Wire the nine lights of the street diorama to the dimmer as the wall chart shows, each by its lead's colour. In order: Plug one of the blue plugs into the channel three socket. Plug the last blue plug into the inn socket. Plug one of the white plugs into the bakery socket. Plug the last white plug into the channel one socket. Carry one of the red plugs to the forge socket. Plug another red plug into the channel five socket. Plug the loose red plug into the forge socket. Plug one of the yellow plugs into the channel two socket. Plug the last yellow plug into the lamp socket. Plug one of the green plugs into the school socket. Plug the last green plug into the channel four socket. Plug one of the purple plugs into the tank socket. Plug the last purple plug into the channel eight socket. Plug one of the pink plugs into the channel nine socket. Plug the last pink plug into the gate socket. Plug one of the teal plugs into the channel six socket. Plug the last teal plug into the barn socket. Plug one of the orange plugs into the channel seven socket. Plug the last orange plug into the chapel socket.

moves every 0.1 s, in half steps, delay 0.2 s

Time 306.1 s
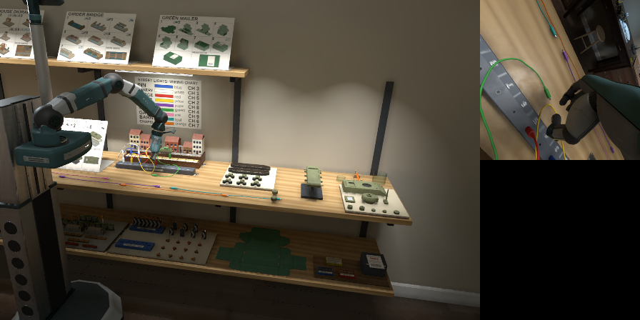C520 R381684737477592530488528405012t518528606i518566608m507543574e348579691

R498546494469524503500
R499548496481514501500
R499544498
R501528497
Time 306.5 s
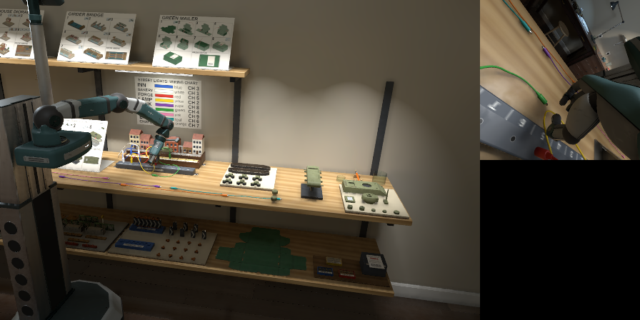C520 R380693735478597509467502406012t518528606i518566608m507543574e349603694

hold
R500502500
hold
R501502497
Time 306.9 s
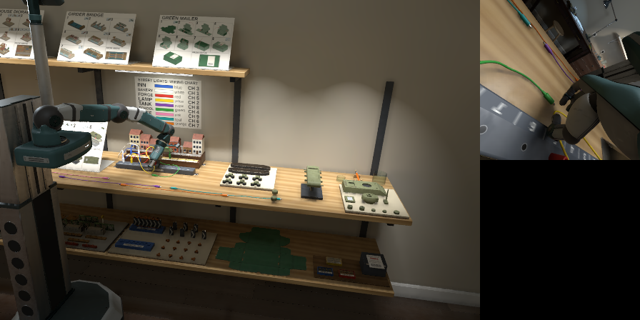C520 R381697735478597509467501406012t518528606i518566608m507543574e349608694

R504506483500502500500
R508512469500504500500
R508524465500506500500
R506536470500506500500t500504500i500496500
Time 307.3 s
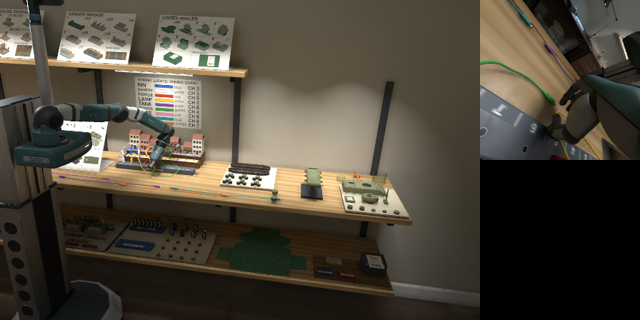C520 R381699732478597509466501406012t518528606i518566608m507543574e351605693

R503536484t500502499i500498499
R500528494t500503500i500497500
Ri500499499
R500504500t500502500i500497500m500500497
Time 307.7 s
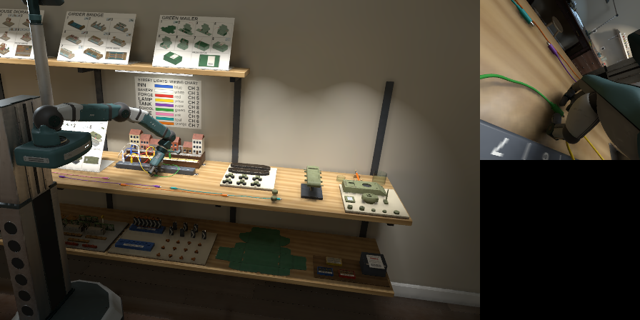C520 R382706727478597509463501407008t518530606i518564607m507543574e352608692

Rt500502499
Rt500502499m500500497
Ri500498500m500500497
R501504502t500501500i500498500m500500497
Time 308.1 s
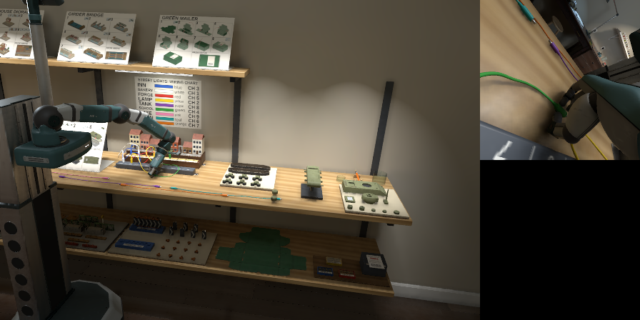C520 R382706727478597509463501407005t518533605i518562606m507543571e352608692

Rt500501500i500498500m500500497
Rt500501500i500498500m500500497
R500504500t500501500m500500497
Rt500501500i500498501
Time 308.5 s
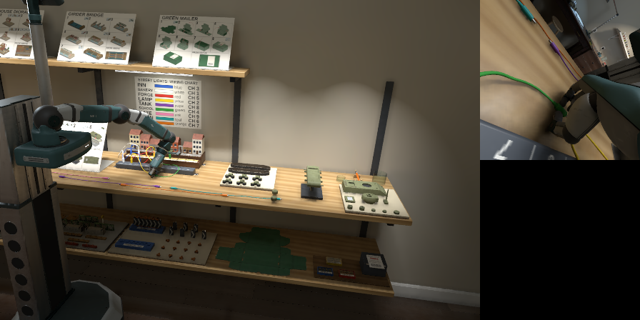C520 R382706727478597509463501407003t518534605i518561606m507543567e352608692

R500500500t500501500m500501498
hold
Rt500502500i500498500
Rt500502499
Ri500497499
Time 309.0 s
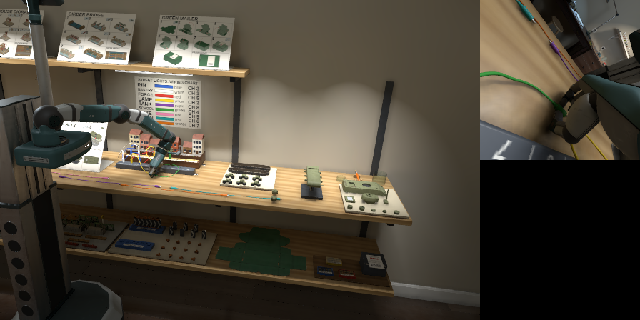C520 R382706727478597509463501407002t518534606i518559607m507544565e352608692

Rt500502499
R503504501
R503506501498500501500
hold
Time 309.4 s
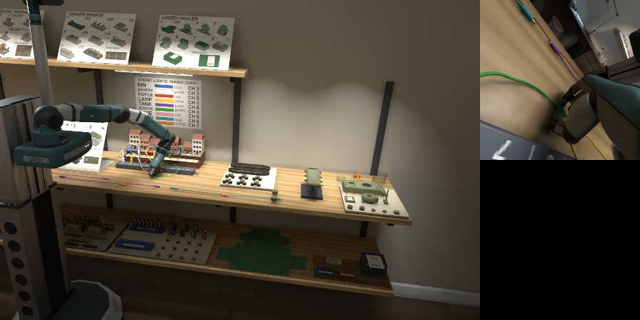C520 R382706727478597509463501407001t518535605i518559606m507544565e352608692

Ri500498500
hold
hold
R500490500t500503499i500497500
R500476500503498501500t501504499i501496499m500500499
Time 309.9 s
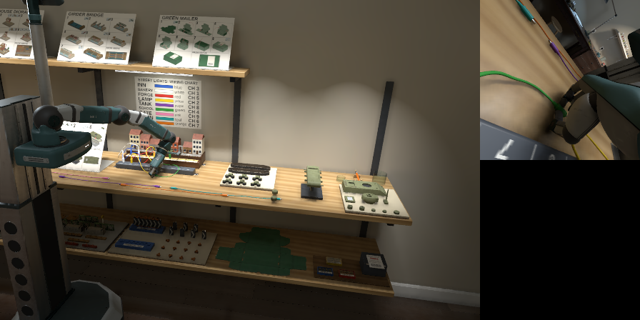C520 R382706727478597509462500407001t518535605i518559606m507544565e352610691

R501472497512488504500t501503499
R498476494524476506500t500502500i500498499
R498482494533466507500t500501500m500500501
R498488494537458508500t500502499
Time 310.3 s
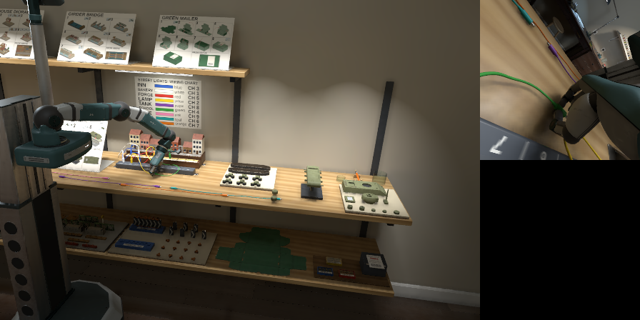C520 R382702727475596513468505405001t518535606i519558607m507544564e353598691

R496492495539452507500t500503499i500497499
R496494495538450505500t500504498
R494496496537448503500i501496498m500500499
R495496498534446500500t500504498i501495498m500501498
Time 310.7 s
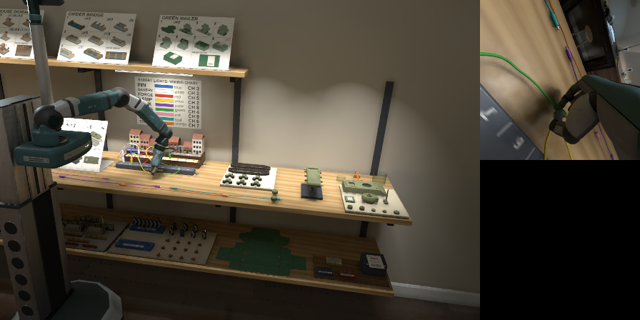C520 R381700727464589529498530405001t518535606i518558607m507544565e353582689

R495496498533446498500t500505498i501495497
R495496498530446495500
R496496500530444493500i501495497
R496498500527442492500
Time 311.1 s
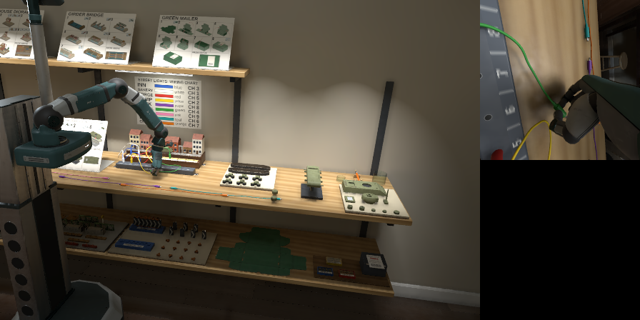C520 R380699726451581533534552422001t518536606i518558607m507545563e353573686

R496498500526442488500
R496496500523442487500
R494496500520442486500
R494496500520442484500
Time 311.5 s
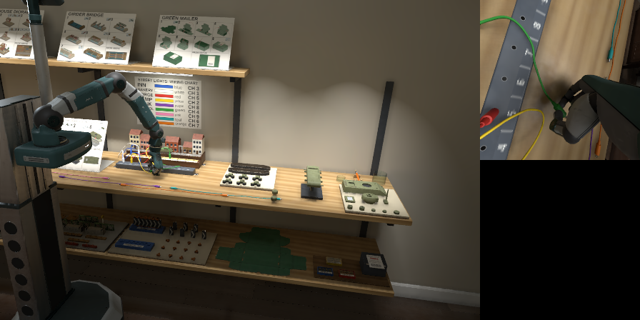C520 R379698726444578526565561455001t518536606i519558607m507545563e352567684

R492498501516442481500
R492496501516442479500
R492496501513440478500
R492496501511442477500
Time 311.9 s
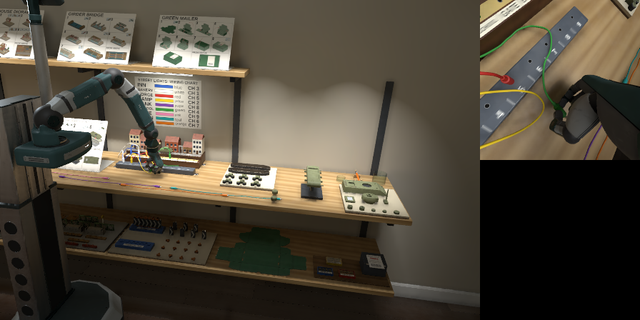C520 R377698726445583512583555495001t518536606i519558607m507545563e350563683

R492498501510442475500
R489498500509444473500
R489496500507444472500
R489498500506444470500
